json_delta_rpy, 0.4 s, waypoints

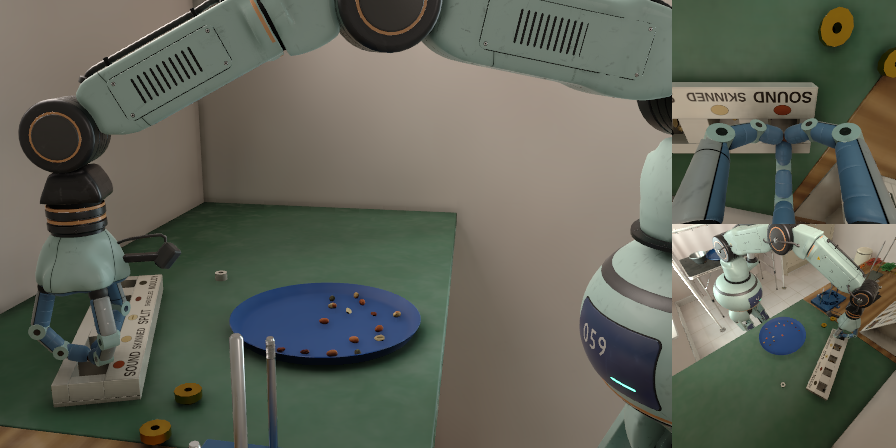R 659 -71 36, -1 0 -100, 51 86 0, 4, tips 0 -10 132, 9 5 132, -9 5 132. Base. Camera 523 631 363, -19 -95 -25, -98 20 0

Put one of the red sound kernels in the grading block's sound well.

{"arm": {"position": {"x": 2.3, "y": 0.1, "z": 0.3}, "rotation": {"roll": 0.0, "pitch": -0.5, "yaw": 0.0}, "grip": 0.00, "thumb": {"thumb_x": 0.0, "thumb_y": 3.1, "thumb_z": -1.9}, "index": {"index_x": -5.7, "index_y": -2.1, "index_z": -3.6}, "middle": {"middle_x": 5.6, "middle_y": -2.3, "middle_z": -3.6}}, "base": {"forward": -0.1, "left": 0.0, "turn_left": 0.0}}
